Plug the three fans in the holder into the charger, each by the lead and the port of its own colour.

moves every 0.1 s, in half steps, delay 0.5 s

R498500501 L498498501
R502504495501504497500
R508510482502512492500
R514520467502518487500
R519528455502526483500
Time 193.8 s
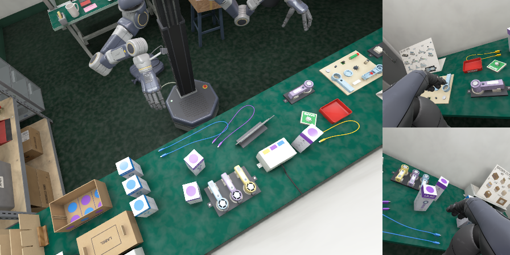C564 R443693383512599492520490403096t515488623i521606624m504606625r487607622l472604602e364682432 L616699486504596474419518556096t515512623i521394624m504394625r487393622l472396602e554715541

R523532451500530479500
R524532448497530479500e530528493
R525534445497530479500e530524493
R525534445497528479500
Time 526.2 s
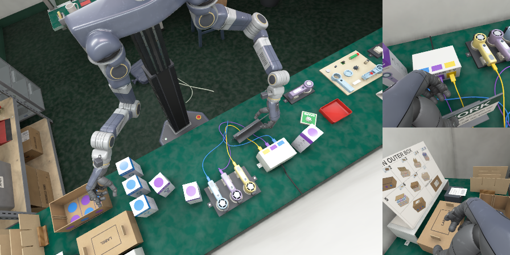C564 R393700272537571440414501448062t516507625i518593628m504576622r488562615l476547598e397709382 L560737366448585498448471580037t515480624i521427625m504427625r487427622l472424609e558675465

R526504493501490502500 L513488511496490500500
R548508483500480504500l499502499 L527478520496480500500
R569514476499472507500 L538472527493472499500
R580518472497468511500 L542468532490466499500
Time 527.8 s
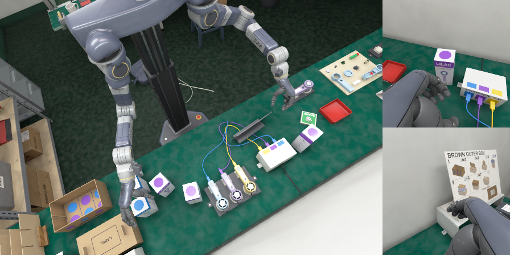C564 R429711260549575455458475413096t515488623i521606624m504606625r487607622l471605602e394708377 L583721379468583455409486539037t515480624i521427625m504427625r487427622l472424609e544678485

R500512525511466503500 L530474527491466496500
R499510528514466504500 L530474529491464496500e482522487
R497510529515466506500 L532472533491464496500
R495512532515466508500e461464471 L532472537493466495500
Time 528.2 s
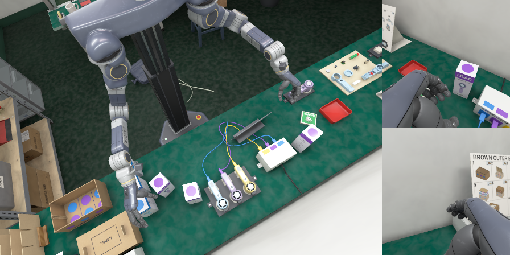C564 R434715261556576466484470406096t515488623i521606624m504606625r487607622l471605602e384705375 L592716384486581444401492514037t515480624i521427625m504427625r487427622l472424609e537684487

R495512537514466508500e468468474 L532472542493464495500
R495510537514468508500 L530474543492466493500
R494510540512468509500 L524478539494472494500
R495510541510466510500 L519482535497478495500
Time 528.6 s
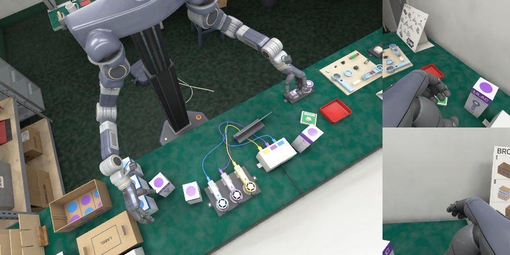C564 R434718267559579487509477403096t515488623i521606624m504606625r487607622l471605602e372698370 L600710390504577437401495487037t515480624i521427625m504427625r487427622l472424609e532689485

R495512541509466509500 L513486527497484495500
R496512539507468508500 L508490519498490496500
R495510532504472507500 L502496508
R496506527502478504500
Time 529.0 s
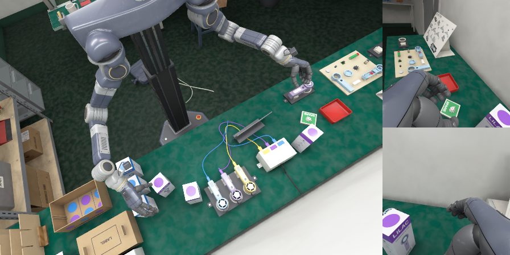C564 R433721275554583511535489407096t515488623i521606624m504606625r487607622l471605602e365692365 L608703398524573436408497462037t515480624i521427625m504427625r487427622l472424609e528694482

R499504519501484502500
R500502512501488502500
R498500505
hold
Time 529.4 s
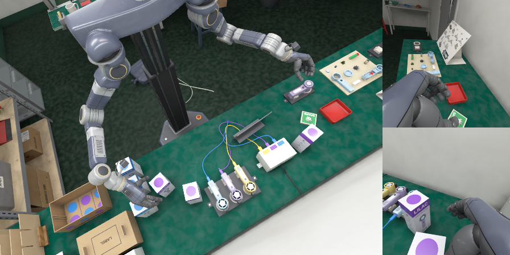C564 R432724284543585528557498418096t515488623i521606624m504606625r487607622l471605602e363688361 L612700404535570438413499450037t515480624i521427625m504427625r487427622l472424609e526695480

L499498503
hold
hold
hold
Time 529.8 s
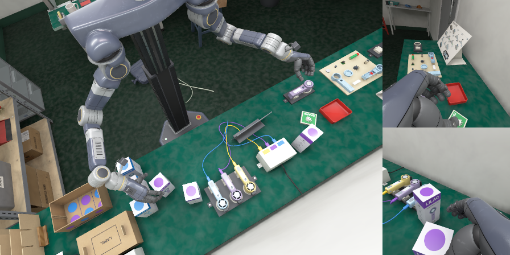C564 R431726289537586535568500427096t515488623i521606624m504606625r487607622l471605602e362687359 L612700404535570438413500450037t515480624i521427625m504427625r487427622l472424609e526695480

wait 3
R499502503
R503512505497500499500e500502504
R506524511
R509538513
R512546514
R510544515
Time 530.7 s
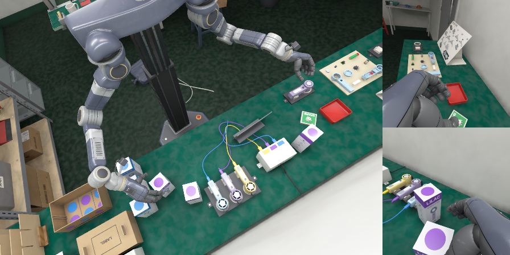C564 R431726289537586535568501427096t515488623i521606624m504606625r487607622l471605602e362687359 L612700404535570438413500450037t515480624i521427625m504427625r487427622l472424609e526695480

R508536511
R507526508
R504518507
hold
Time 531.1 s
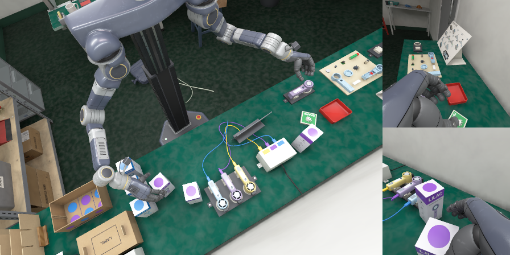C564 R433732291537586534568500427096t515488623i521606624m504606625r487607622l471605602e364689361 L612700404535570438413500450037t515480624i521427625m504427625r487427622l472424609e526695480

hold
hold
hold
hold
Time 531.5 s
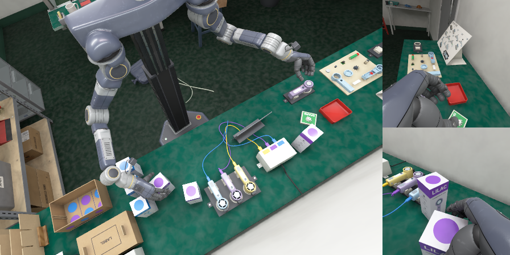C564 R435740293537586534568500427096t515488623i521606624m504606625r487607622l471605602e367692364 L612700404535571438413500450037t515480624i521427625m504427625r487427622l472424609e526695480

hold
R498498501
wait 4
Rt500510501i500490501m500494500r500495500l501496502
hold
Rt500509501i500492501m500494500r500495500
Rt500507500i500494500m500494500r500495500
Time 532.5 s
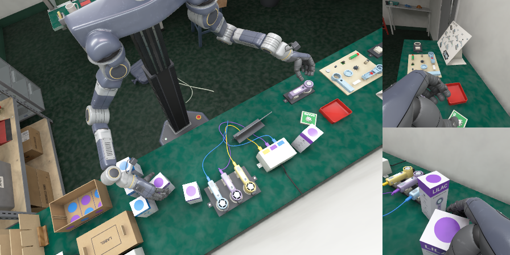C564 R435740293537586534568500427096t515488623i521606624m504606625r487607622l471605602e367693364 L612700404535570438413500450037t515480624i521427625m504427625r487427622l472424609e526695480

Rt500507500i500494500m500494500r500495500
Rt500506500i500494500m500494500r500495500
Rt500507500i500494500m500495500r500495500l500504498
Rt500507500i500494500m500495500r500495500
Rt500506500i500494500m500495500r500495500
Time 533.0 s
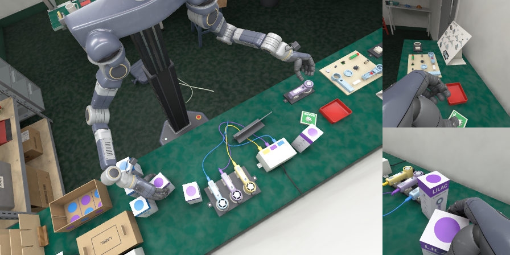C564 R435740293537586534568500427085t515498624i521596625m504600625r488601622l472601604e367693364 L612700404535570438413500450037t515480624i521427625m504427625r487427622l472424609e526695480

Rt500501500i500494500m500495500r500495500
Ri500499500m500495500r500495500
Rm500495500r500495500
Rm500495500r500495500
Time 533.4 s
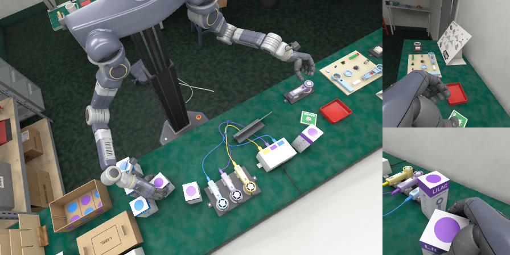C564 R435740293537586534568500427069t515506624i521588625m504592625r488595622l472603603e367693364 L612700404535570438413500450037t515480624i521427625m504427625r487427622l472424609e526695480

Rt500502500i500498500m500500501r500493500
Rt500507500i500496500r500494500
Rt500509500i500495500m500499500r500499500
Rt500510500
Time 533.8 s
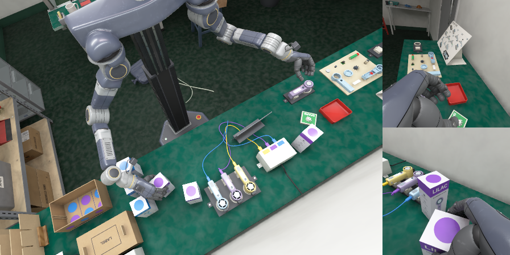C564 R435740293537586534568500427064t515507624i521586625m504586625r488589622l472605602e367693364 L612700404535570438413500450037t515480624i521427625m504427625r487427622l472424609e526695480

Rm500498499
Rt499508500
hold
hold
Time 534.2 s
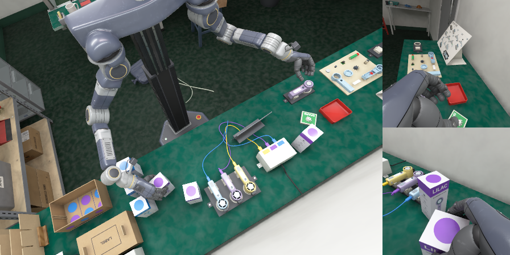C564 R435740293537586534568500427063t516507624i521585625m504586626r488584622l472605602e367693364 L612700404535570438413500450037t515480624i521427625m504427625r487427622l472424609e526695480

R505488504e493494499
R511478512e492494502
R528482526e500504512
R544492540e508512519
R552496545e511514519
R553496544e512514518
R551498543t502508500e511514517
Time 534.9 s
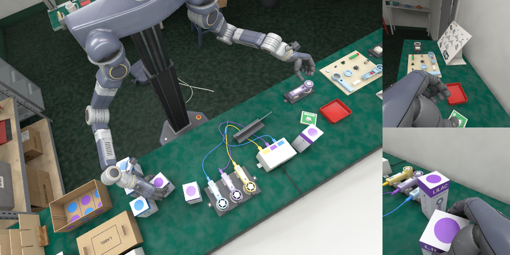C564 R435740293537586534568500427062t515508624i521585625m504585625r488585622l472605602e366692364 L612700404535571438413500450037t515480624i521427625m504427625r487427622l472424609e526695480

R551498543e513514516
R551498543e515514515
R551498543e517514514
R551498543e516514512
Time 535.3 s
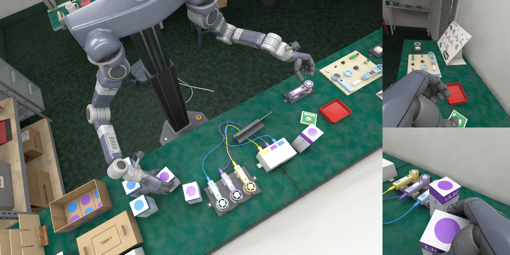C564 R444737300537586534568500427062t514508624i521585625m504585625r488585622l472605602e367694367 L612700404535570438413500450037t515480624i521427625m504427625r487427622l472424609e526695480

R550498541e517512511
R541502537e516510509
R531506528e513508507
R518510516e504504500
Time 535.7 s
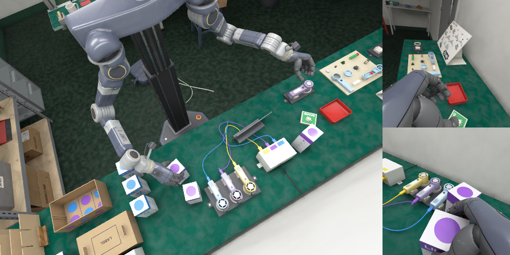C564 R456737309537586534568500427062t516508624i521585625m504585625r488585622l472605602e370697371 L612700404535571438413500450037t515480624i521427625m504427625r487427622l472424609e526695480

R504514507e494498494
R496512502e493496495
hold
Rt499508500
